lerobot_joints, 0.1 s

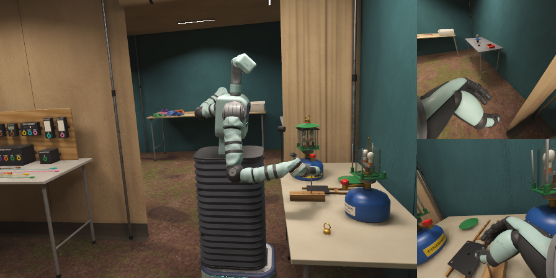R joints 2 22 15 103 104 -83 30, 419 -249 140, -5 86 -52, 100 6 0, 20, tips 13 23 104, 17 55 105, 3 57 105. L joints -67 23 92 115 124 -86 74, -3 621 388, 65 -19 -74, -8 -98 19, 30, tips 13 -18 104, 18 -61 105, 3 -60 105. Torso joints 262. Base. Camera 244 -1858 638, -20 96 -18, 98 19 -7
{"right_j1.pos": 2.1, "right_j2.pos": 22.1, "right_j3.pos": 14.9, "right_j4.pos": 102.7, "right_j5.pos": 104.1, "right_j6.pos": -82.8, "right_j7.pos": 29.8, "right_grip.pos": 25, "right_thumb_x.pos": 12.7, "right_thumb_y.pos": 23.0, "right_thumb_z.pos": 104.0, "right_index_x.pos": 17.3, "right_index_y.pos": 55.3, "right_index_z.pos": 105.3, "right_middle_x.pos": 3.3, "right_middle_y.pos": 56.7, "right_middle_z.pos": 105.4, "left_j1.pos": -66.6, "left_j2.pos": 23.4, "left_j3.pos": 92.5, "left_j4.pos": 115.2, "left_j5.pos": 123.6, "left_j6.pos": -85.8, "left_j7.pos": 73.8, "left_grip.pos": 37, "left_thumb_x.pos": 12.8, "left_thumb_y.pos": -17.9, "left_thumb_z.pos": 104.3, "left_index_x.pos": 17.8, "left_index_y.pos": -60.7, "left_index_z.pos": 105.2, "left_middle_x.pos": 3.4, "left_middle_y.pos": -60.5, "left_middle_z.pos": 105.4, "t1.pos": 261.9, "forward.pos": 0.0, "left.pos": 0.0, "turn_left.pos": 0.0}

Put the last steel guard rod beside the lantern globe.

{"right_j1.pos": 2.0, "right_j2.pos": 21.1, "right_j3.pos": 15.0, "right_j4.pos": 101.2, "right_j5.pos": 103.8, "right_j6.pos": -82.7, "right_j7.pos": 27.8, "right_grip.pos": 22, "right_thumb_x.pos": 12.7, "right_thumb_y.pos": 25.0, "right_thumb_z.pos": 104.0, "right_index_x.pos": 17.3, "right_index_y.pos": 53.3, "right_index_z.pos": 105.3, "right_middle_x.pos": 3.3, "right_middle_y.pos": 55.7, "right_middle_z.pos": 105.4, "left_j1.pos": -66.7, "left_j2.pos": 23.4, "left_j3.pos": 92.5, "left_j4.pos": 115.2, "left_j5.pos": 123.6, "left_j6.pos": -85.8, "left_j7.pos": 73.8, "left_grip.pos": 38, "left_thumb_x.pos": 12.9, "left_thumb_y.pos": -17.7, "left_thumb_z.pos": 104.3, "left_index_x.pos": 17.7, "left_index_y.pos": -60.2, "left_index_z.pos": 105.2, "left_middle_x.pos": 3.5, "left_middle_y.pos": -61.0, "left_middle_z.pos": 105.4, "t1.pos": 261.7, "forward.pos": 0.0, "left.pos": 0.0, "turn_left.pos": 0.0}
